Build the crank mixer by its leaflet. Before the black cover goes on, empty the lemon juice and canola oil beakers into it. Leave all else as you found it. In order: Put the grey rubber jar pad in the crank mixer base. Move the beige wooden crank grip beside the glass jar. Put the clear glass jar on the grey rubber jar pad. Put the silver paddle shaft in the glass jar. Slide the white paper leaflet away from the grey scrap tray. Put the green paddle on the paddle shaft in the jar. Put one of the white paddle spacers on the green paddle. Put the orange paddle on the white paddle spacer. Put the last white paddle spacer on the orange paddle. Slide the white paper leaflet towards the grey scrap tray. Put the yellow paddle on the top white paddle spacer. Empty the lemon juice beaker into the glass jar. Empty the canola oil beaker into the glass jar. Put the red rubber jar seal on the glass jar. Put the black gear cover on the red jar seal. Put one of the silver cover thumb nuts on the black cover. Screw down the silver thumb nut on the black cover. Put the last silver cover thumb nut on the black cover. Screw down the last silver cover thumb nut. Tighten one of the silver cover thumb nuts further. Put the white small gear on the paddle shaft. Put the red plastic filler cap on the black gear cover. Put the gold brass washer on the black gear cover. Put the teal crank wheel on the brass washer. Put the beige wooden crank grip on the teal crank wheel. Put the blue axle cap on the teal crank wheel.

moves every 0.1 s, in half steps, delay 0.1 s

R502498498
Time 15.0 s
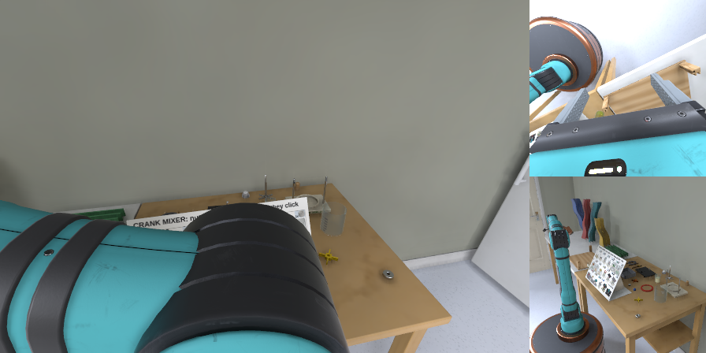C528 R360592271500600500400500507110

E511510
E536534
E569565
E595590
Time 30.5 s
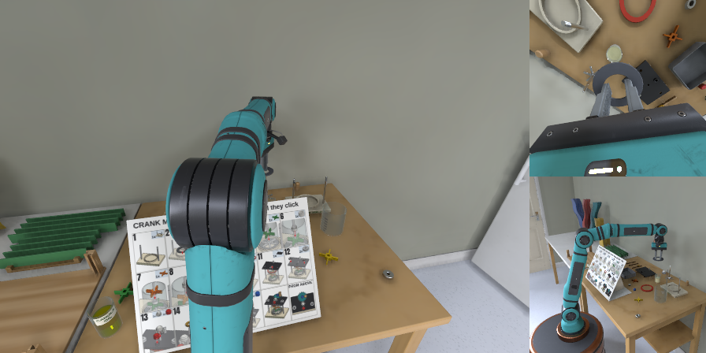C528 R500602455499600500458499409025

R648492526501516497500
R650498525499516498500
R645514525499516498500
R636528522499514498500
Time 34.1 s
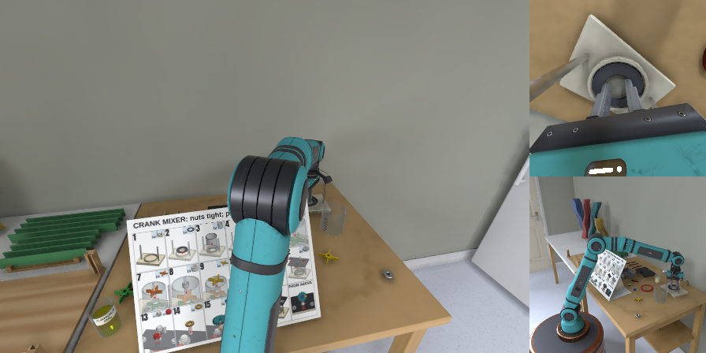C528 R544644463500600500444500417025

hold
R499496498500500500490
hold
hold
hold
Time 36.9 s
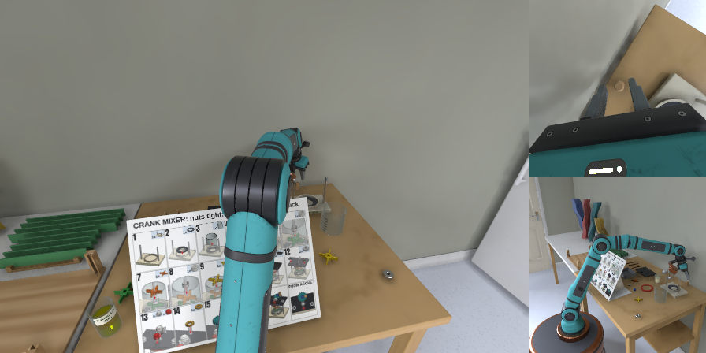C528 R539632497524591535582500443038

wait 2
R498514497
R497530495
R495546496
R496550498
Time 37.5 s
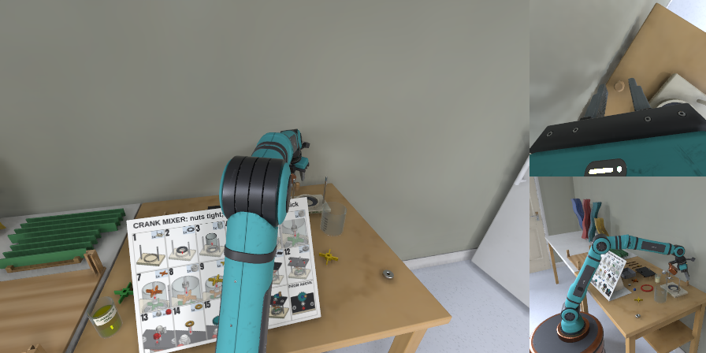C528 R539633497523591535582501443038

R496548498
R498542497
R498528497
R499514498
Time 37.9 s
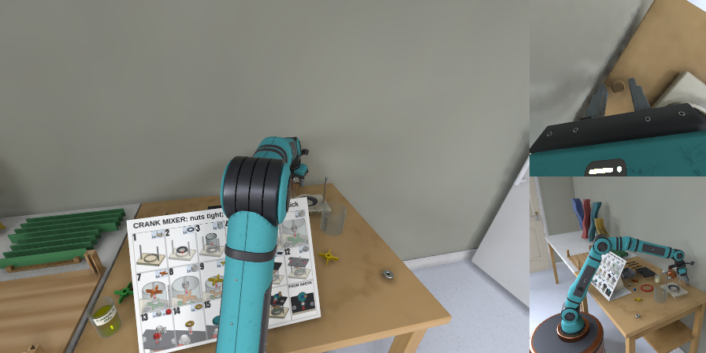C528 R538642497523591535582500443038

hold
hold
R499498498500498500462
hold
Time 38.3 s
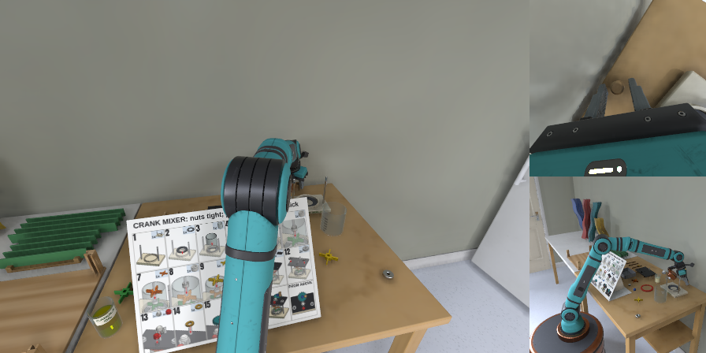C528 R538644497523591535582501443038

hold
hold
R499494498
R499480498
R499462498
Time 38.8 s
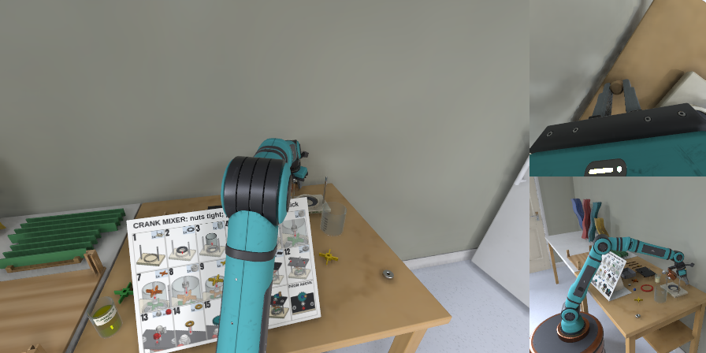C528 R538644497523591535583501444020

R501440497
R501426497
R499426498
R499436498
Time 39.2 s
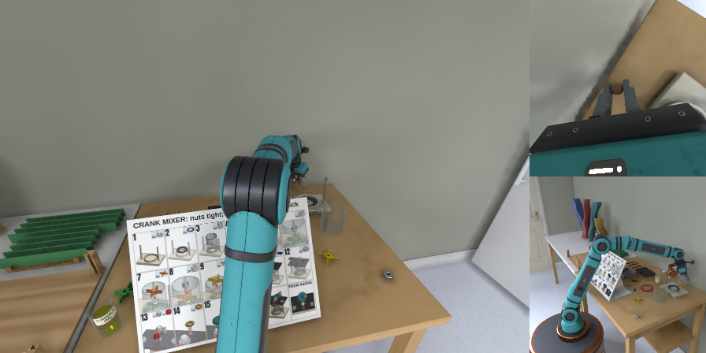C528 R538637497523591535583501444020

R499456498
hold
R499488498
hold
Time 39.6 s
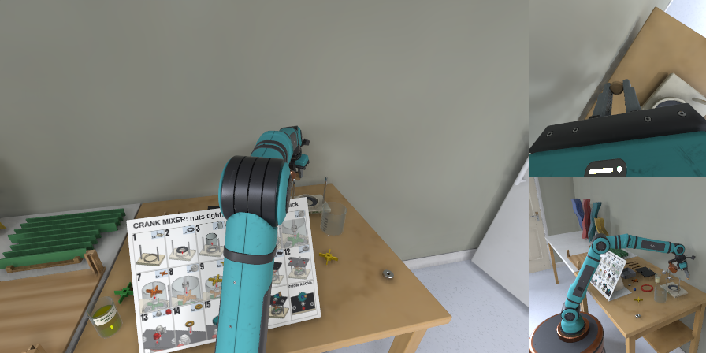C528 R538629497523591535583500444020

hold
hold
R503470493500506500500
R510442486500516500500
R527412465500540500500
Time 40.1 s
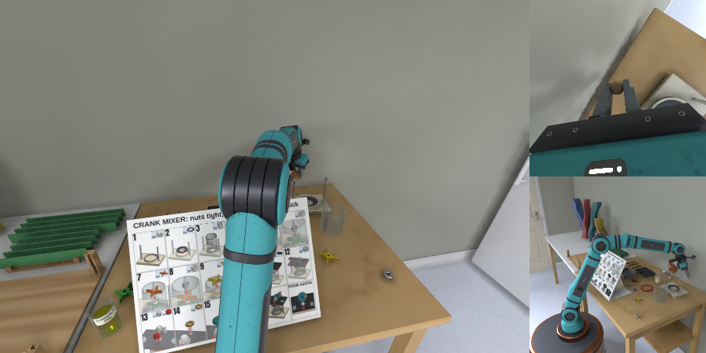C528 R538628497523591535583500444020

R544398441499564498500
R560402420499586498500
R568412409500598497500
R573430402500606497500
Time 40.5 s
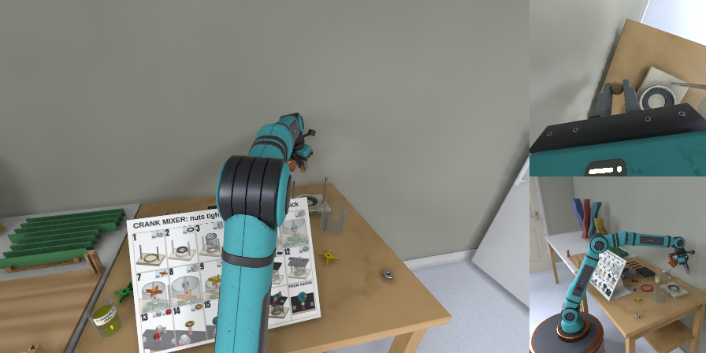C528 R544615490531591527565501424020

R572444399499608497500
R572456397498610499500
R569464396498610499500
R568472395498612500500
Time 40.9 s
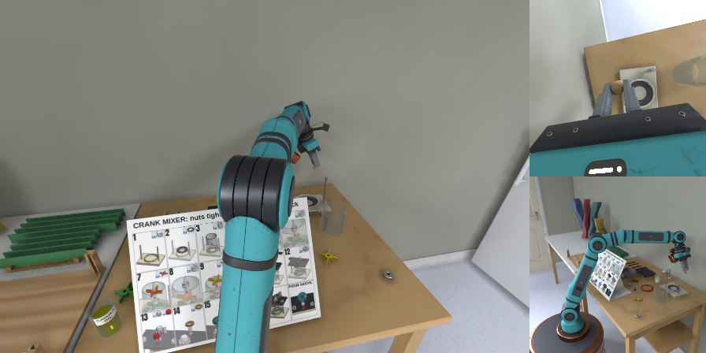C528 R555605475541591507515501401020

R567478396498612498500
R564484398498612498500
R564490398498610499500
R561498399497610499500
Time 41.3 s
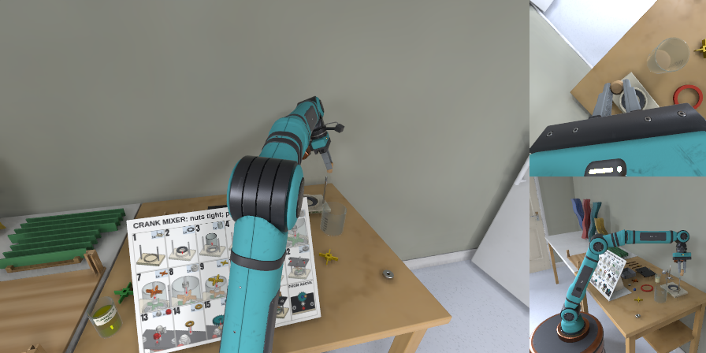C528 R566602458536591480451500413020

R558504399497610499500
R557512401499610499500
R557522404500610500500
R556536405500610500500
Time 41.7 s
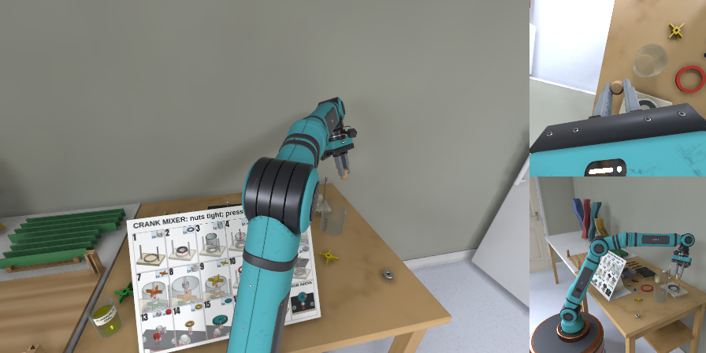C528 R576603443519591463411500454020

R555552408499608502500
R549574418498598499500
R540596430498584500500
R527616451498558500500
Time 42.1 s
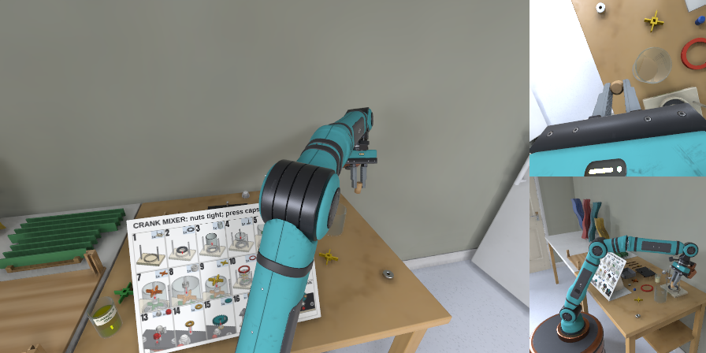C528 R583610431499591458400500502020

R514628472500534500500
R505622487
R500602494
R499566496
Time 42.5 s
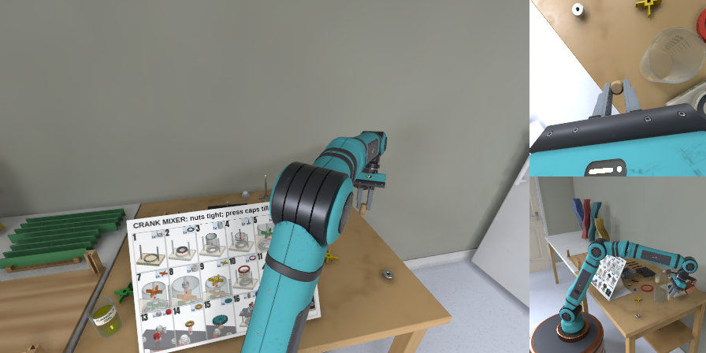C528 R587628425488590459404500527020

hold
R498512499
hold
hold
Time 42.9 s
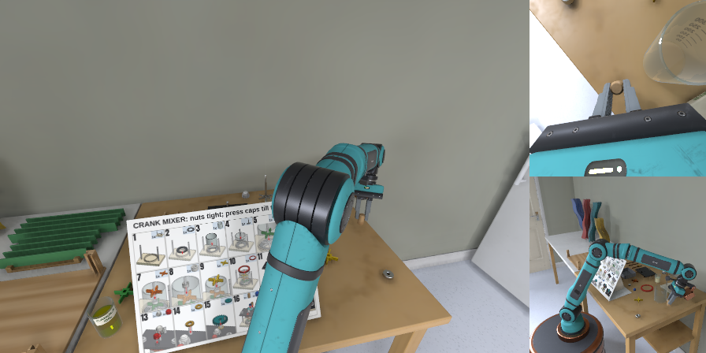C528 R587637425488591459404500528020

hold
R498512499
R498526499
R498534499
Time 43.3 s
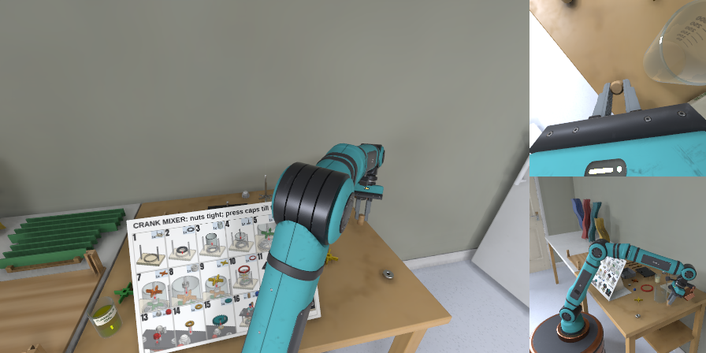C528 R587638425488591459404500528020

R499532498
R499522498
R499510498
hold
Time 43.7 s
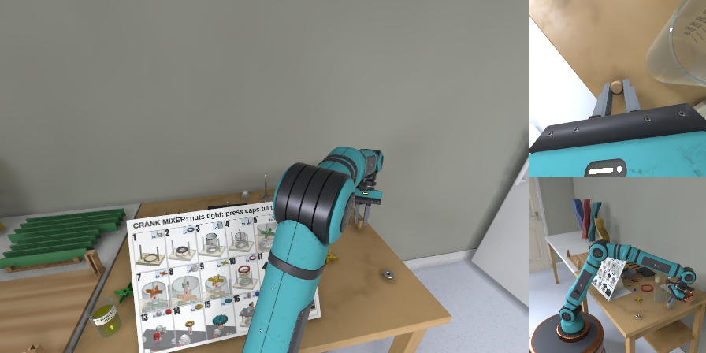C528 R587643425488591459404500528020

R498498499
hold
hold
R498498499500500500514
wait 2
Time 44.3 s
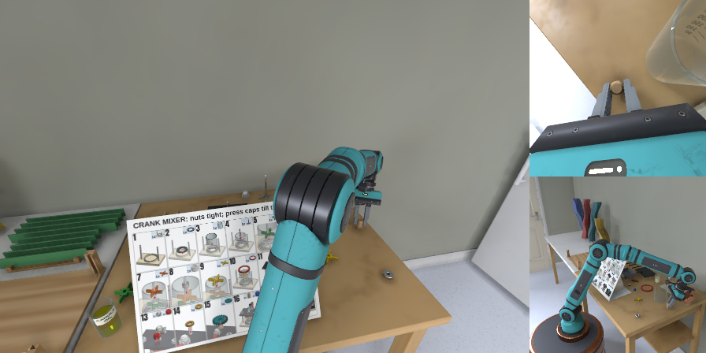C528 R587644425488591459404500528032

hold
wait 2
R499470498
R498444499
R495406497502500499500
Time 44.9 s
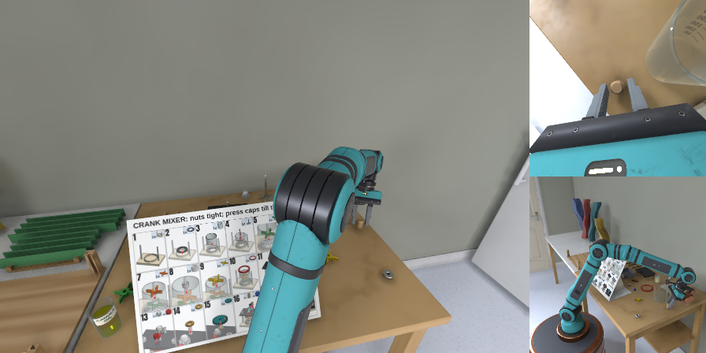C528 R587641425488591459404500528034

R487384498506500498540
R472372498513500496540
R455374496521500494540
R434394496531500491538
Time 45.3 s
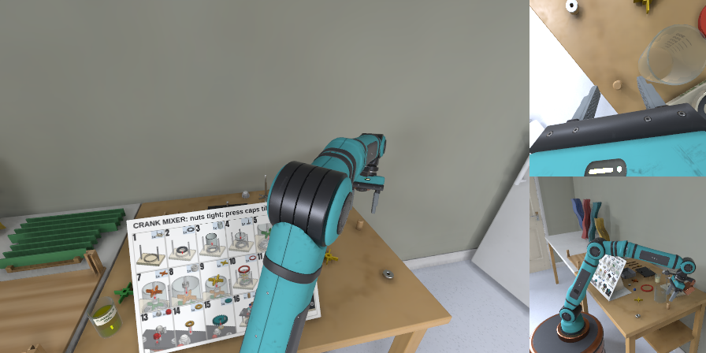C528 R585626425489592463404499528077

R416420497540500488500
R401454497546500487500
R398484498550500486500
R412510498542502488500
